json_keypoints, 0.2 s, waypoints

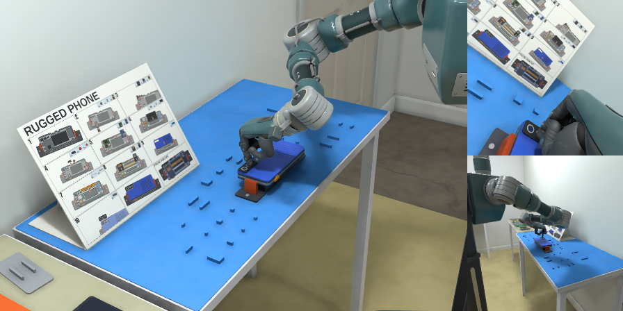R 478 -22 63, 19 -12 -97, 84 -50 22, 0, tips 21 44 80, 17 47 124, 6 44 74, -10 40 66, -23 39 60. Base. Camera 414 1215 799, 7 -86 -50, -100 -6 -3
{"arm": {"points": [455.0, -7.9, 179.9, 469.4, -17.2, 60.7, 486.1, -27.2, 65.2], "thumb": [21.5, 44.4, 80.4], "index": [17.4, 46.6, 124.0], "middle": [6.3, 43.5, 74.2], "ring": [-9.9, 40.1, 66.2], "little": [-22.6, 39.1, 59.8]}, "base": [0.0, 0.0, 0.000]}

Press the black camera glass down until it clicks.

{"arm": {"points": [454.4, -7.8, 169.2, 468.5, -17.1, 50.0, 485.3, -27.1, 54.5], "thumb": [21.4, 44.3, 80.3], "index": [17.2, 47.5, 124.4], "middle": [6.3, 43.5, 74.1], "ring": [-9.9, 40.0, 66.1], "little": [-22.3, 38.7, 60.0]}, "base": [-0.1, 0.2, 0.000]}
